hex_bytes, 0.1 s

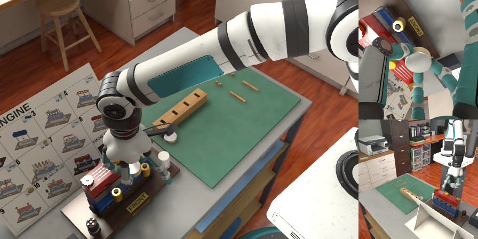R -106 727 438, 0 100 1, -65 1 -76, 36, tips 0 -26 146, 89 -29 145, 16 22 146, -15 21 147, -89 -29 145. Base. Camera 951, 1 78 63, 100 -1 0

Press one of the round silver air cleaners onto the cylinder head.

7B288289680F7F8742DCD800800800800800800800800800800800800800800800800800800
